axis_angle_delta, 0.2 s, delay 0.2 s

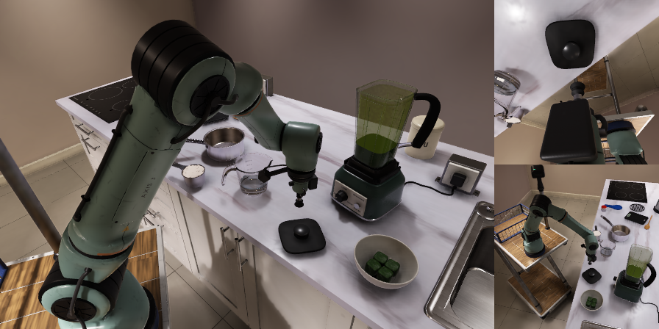R 742 75 151, -1 0 -100, 0 -100 0, 40. Camera 472 -465 711, 20 79 -58, 96 -29 -7

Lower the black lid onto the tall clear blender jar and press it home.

position: 1.4 1.3 -6.2; rotation: 0.13 -0.99 0.03 0.4
